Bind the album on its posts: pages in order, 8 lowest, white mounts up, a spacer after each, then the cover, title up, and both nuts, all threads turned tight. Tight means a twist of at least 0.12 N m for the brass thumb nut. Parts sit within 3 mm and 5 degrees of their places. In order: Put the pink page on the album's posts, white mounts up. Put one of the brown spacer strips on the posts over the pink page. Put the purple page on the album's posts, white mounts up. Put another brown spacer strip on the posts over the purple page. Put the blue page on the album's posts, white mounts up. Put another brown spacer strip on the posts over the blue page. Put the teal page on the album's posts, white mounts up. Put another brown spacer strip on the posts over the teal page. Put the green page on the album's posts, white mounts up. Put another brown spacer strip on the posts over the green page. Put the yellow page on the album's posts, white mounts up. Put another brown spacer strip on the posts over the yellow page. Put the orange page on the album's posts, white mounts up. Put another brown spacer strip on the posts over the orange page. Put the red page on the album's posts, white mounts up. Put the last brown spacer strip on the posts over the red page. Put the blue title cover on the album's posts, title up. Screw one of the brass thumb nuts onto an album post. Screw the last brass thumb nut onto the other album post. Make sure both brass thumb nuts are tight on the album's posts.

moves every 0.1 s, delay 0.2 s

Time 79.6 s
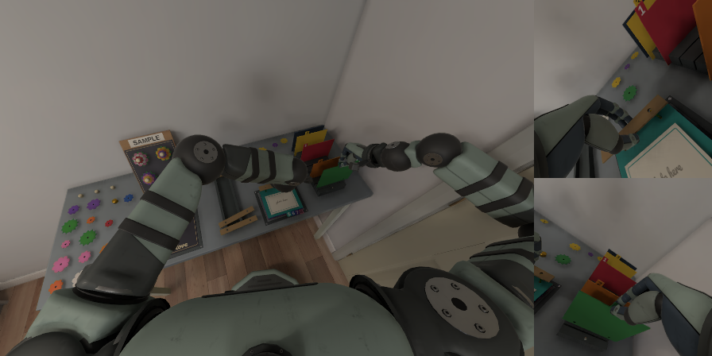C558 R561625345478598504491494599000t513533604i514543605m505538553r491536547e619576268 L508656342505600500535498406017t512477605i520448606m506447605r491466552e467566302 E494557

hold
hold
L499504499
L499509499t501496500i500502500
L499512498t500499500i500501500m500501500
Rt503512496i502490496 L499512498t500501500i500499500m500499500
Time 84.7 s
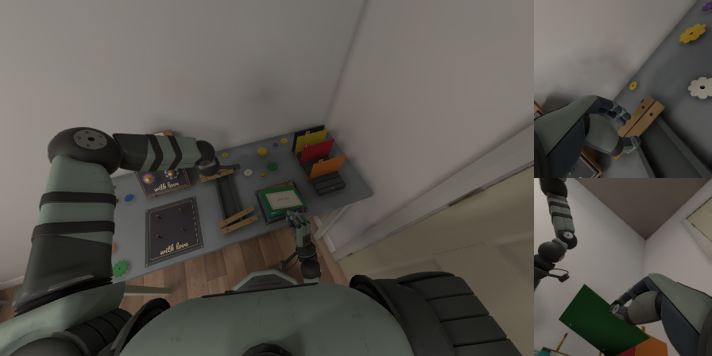C558 R516646308453503588520403514000t514534604i514543605m505538553r491536547e580639233 L449658357501600500536500407028t512481605i520441606m506441605r491466556e421561301 E494557

hold
hold
hold
L501499498
hold
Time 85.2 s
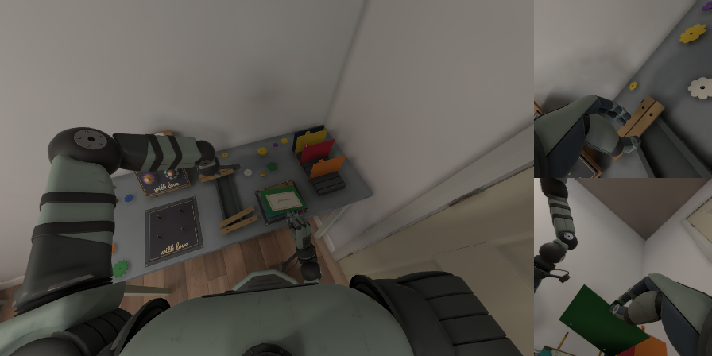C558 R516646308453503588520403514000t514534604i514543606m505538553r491536547e580639232 L449658357501600500536500407028t512481605i520441606m506441605r491466556e421561301 E494557

hold
R500500500501500499500
R500501501504500497500 L500502500
R500502504507499494500 L499505500
R500503508509498491500 L499510500499499501500
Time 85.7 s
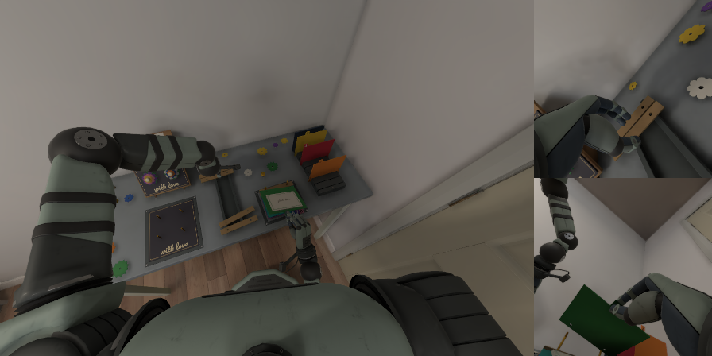C558 R516646308453503588520403514000t514534604i514543606m505538553r491536547e580639233 L449658357501600500536500407028t512481605i520441606m506441605r491466556e421561301 E494557

R499503511510498490500 L500513500
R498504511508499492500 L501512500
R497504509504499496500 L500508499
R498505504 L500504497
R499506500 L501501495
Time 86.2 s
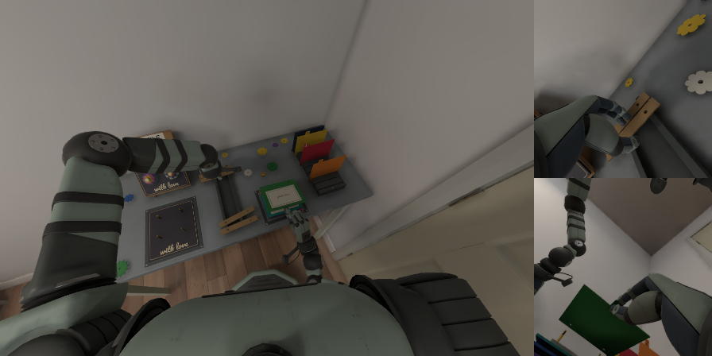C558 R515648312451497587506400500000t514534604i514543606m505538553r491536547e579639239 L449663357500600499537499407028t512481605i520441606m506441605r491466556e423565302 E494557

R500508499 L502500493
R500508500 L503500492
R500507500 L504499491
R500505500 L503499490m499500501
L502499493
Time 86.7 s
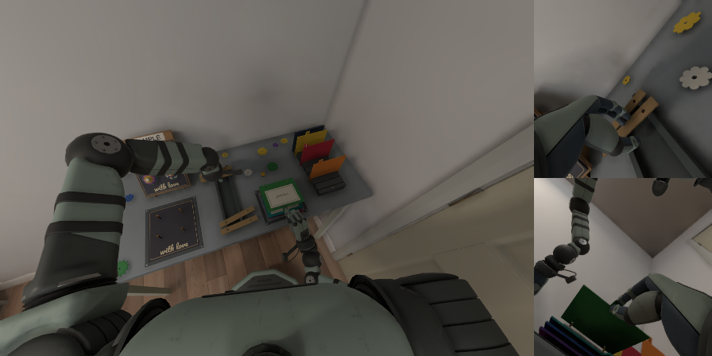C558 R515652314451496587505400499000t514534604i514543606m505538553r491536547e576641240 L449664355500600499537499407028t512481605i520440606m506441605r491466556e423565302 E494557

L501498496
L500497499
L499497501
hold
hold
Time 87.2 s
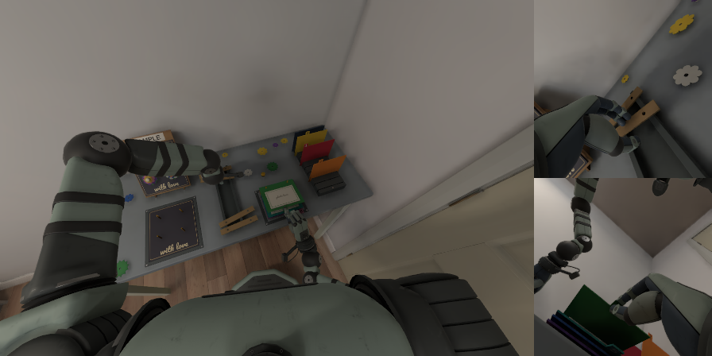C558 R515653314451497587505400499000t514534604i514543606m505538553r491536547e574641239 L450663353500600499537499407028t512481605i520440606m505441606r491466556e423564302 E494557

hold
R499503499497500498500 L497492509
R499507500493500497500t500511496i502488495 L493487519
R500511500487500496500 L490491527501500499500
R501513499484500495500t500508497i501491497 L489499527
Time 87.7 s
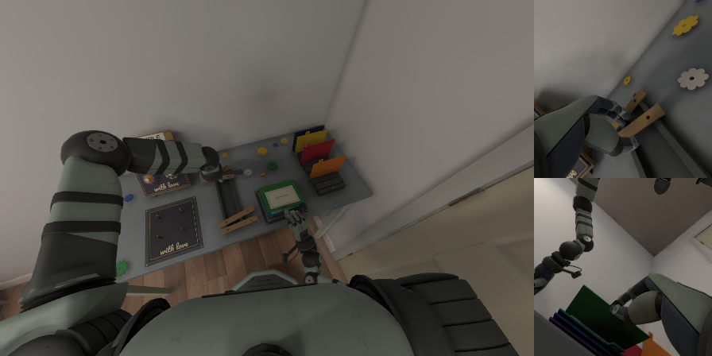C558 R515654314451500587504400502000t514534604i514543606m505538553r491536547e575641239 L449661356500600499537499407028t512481605i520440606m505441606r491466556e423564302 E494557

R500512497487500495500t500503499i500497499 L493501517
R500508498491500496500t501500500i499500500e510495497
R500503498t501500500i499501500
R500500498t500500499i499502500
R500499497t500500499 L499500499
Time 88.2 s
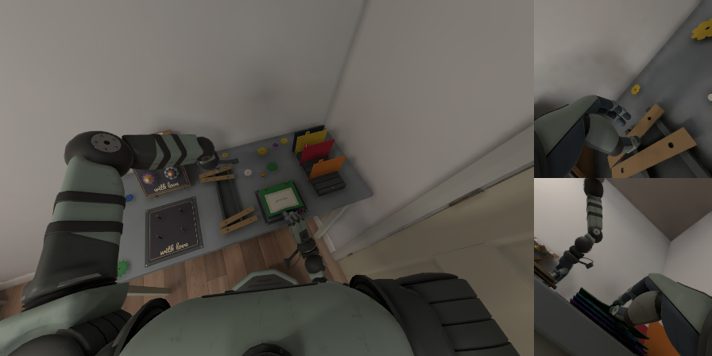C558 R515660314452522585497403523000t514532604i515543606m505538553r491536547e583638239 L446661364500600499537499407028t512481605i520440606m505441606r491466556e424564302 E494557

R501500495t500498499i500505500
R504500489t500494500i499512500m500499503r500499502
R506498483499500500500t500493500i499514498m500500505r501498505
R506491482496500499500t499495500i499508498m500500505r501498507
R504484487492500498500t499499501i499502500m500498504r500499505
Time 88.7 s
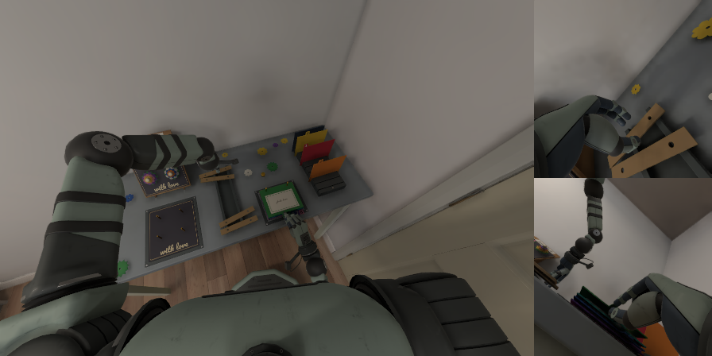C558 R516660311452522585496403523003t514527604i514548606m505537554r491535548e584637237 L446661365500600500537499407028t512481605i520440606m505441606r491466556e424564302 E494557

R504478499487500496500t499502500m500499504r500500504
R505473514483501495500m500499503
R508472532481501495500t500502500e528478519
R511474545481502495500i500499500m500500502
R513476552482502496500m500501501 L500499499
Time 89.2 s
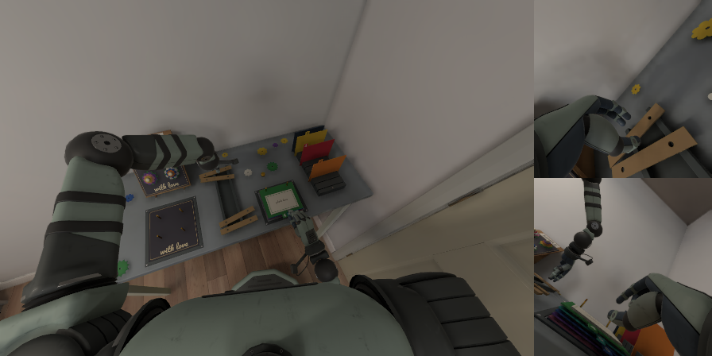C558 R519651311454543578491411544006t513526604i513553606m505536561r492534555e597629239 L446661365500600500537500407028t512481605i520440606m505441606r491466556e424564303 E494557

R513476553482503496500m500501501
R513477552482503496500e513477537
R512478552482503495500e512473537
R512479551482503495500e510469539
R513480550483503496500e507466541
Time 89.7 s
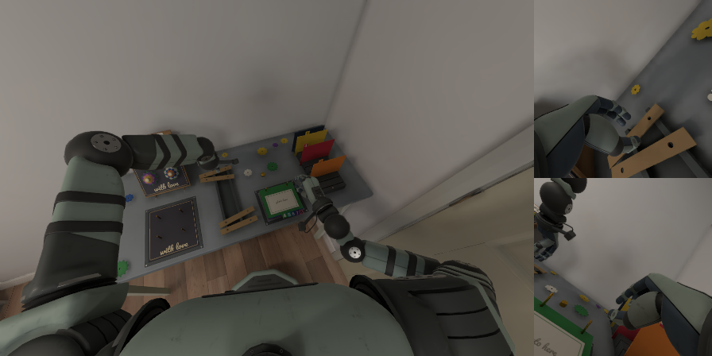C558 R525640338461569561488430571005t513526604i513552606m505537562r492534555e607617255 L446661364500600500537499407028t512481605i520440606m505441606r491466556e424564302 E494557

R513482550483503496500e503463544
R513483550483503496500e495464547
R514483551482503496500e485467549
R513483552482503496500
R513486552482503496500
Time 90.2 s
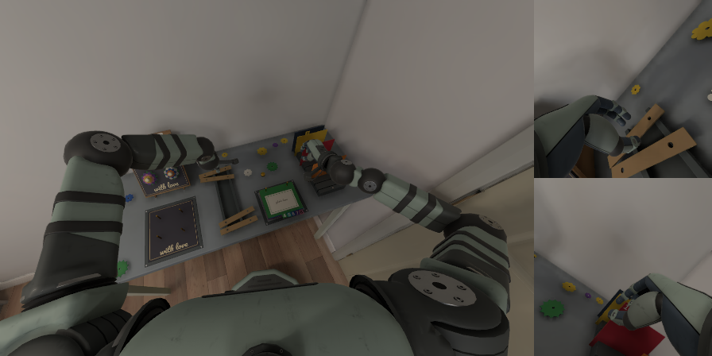C558 R532631364469587539488456589005t513527604i513552606m505537562r492534555e609600276 L446660364500600500537500407028t512481605i520440606m505441606r491466556e423564302 E494557

R511492550481503496500
R510498545483502496500e458476543
R507506534486502497500
R506509520491502497500
R503506507
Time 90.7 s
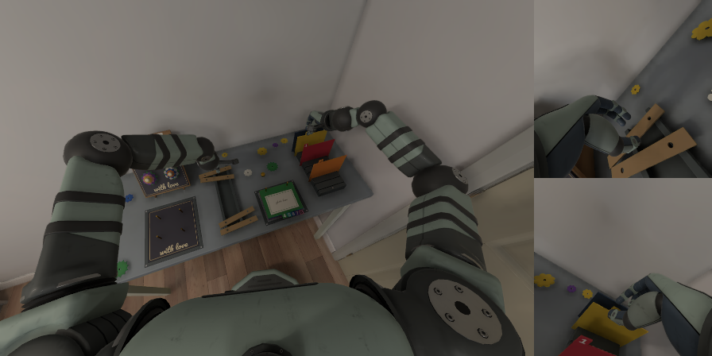C558 R539627389476597511490486598005t513527604i513552606m505537562r492534555e593588300 L446661364500600500537499407028t512481605i520440606m505441606r491466556e424564302 E494557

hold
hold
hold
R499500499500500500500
hold
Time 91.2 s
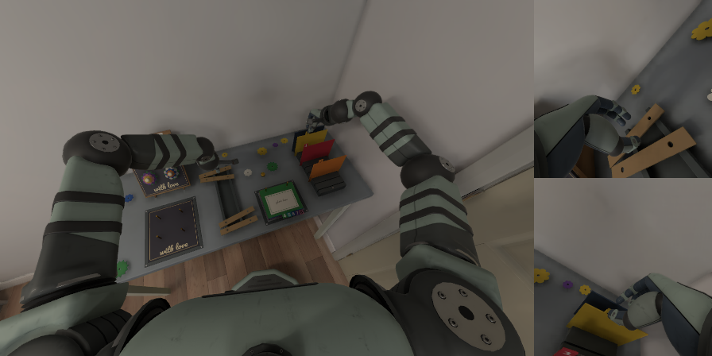C558 R540629393478597506491492599005t513527604i513552606m505537562r492534555e586584305 L446660364500600500537500407028t512481605i520440606m505441606r491466556e423564302 E494557

L499500499
L499500499
L499500499
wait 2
L500504498
L500508498
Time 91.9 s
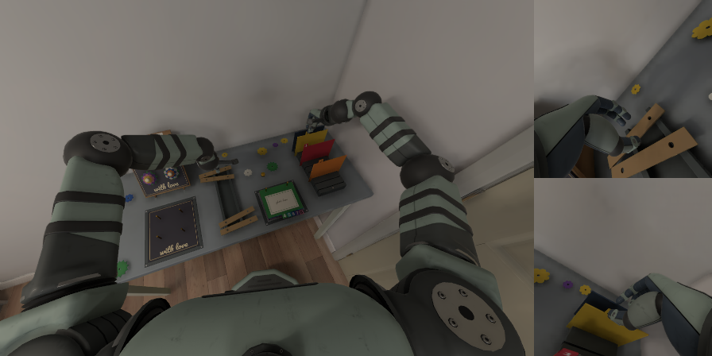C558 R540630393478597506491492599005t513527604i513552606m505537562r492534555e586585305 L446661364500600500537499407028t512481605i520440606m505441606r491466556e423564302 E494557

L500511498
L500511498
L500508498
hold
L499499499500500500500
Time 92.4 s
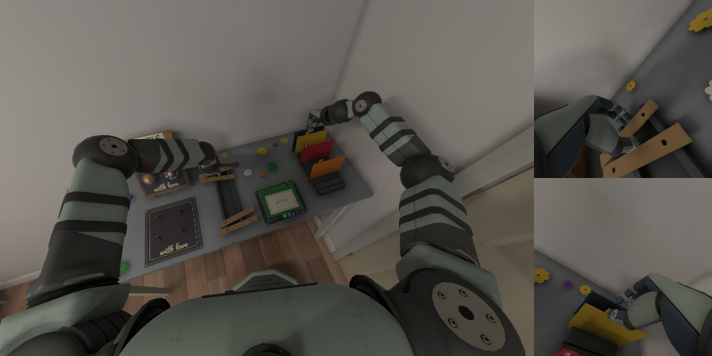C558 R540630393478597506491492599005t513527604i513552606m505537562r492534555e586585305 L446666364500600499537499407028t512481605i520440606m505441606r491466556e424567302 E494557

Lt500498500i500503500m500503500
L499499499t500494500i500506500m500506500
Li500506500m500506500
Lt500495500i500506500m501506500
Lt500501500i500507500m501502499
Lt500496499i499503499m500503498r500500499
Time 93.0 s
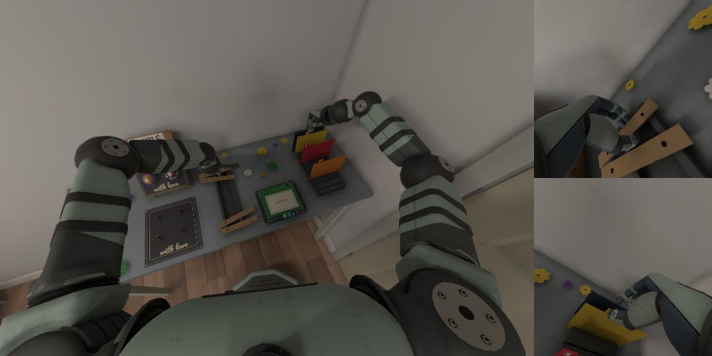C558 R540630393478597506491492599005t513527604i513552606m505537562r492534555e586585305 L446666364500600499537499407019t513477605i520445606m505445606r491466556e425568302 E494557

Lt501495499i499501499r500500498
hold
Lm500501500r500500498
Lr500500498
hold
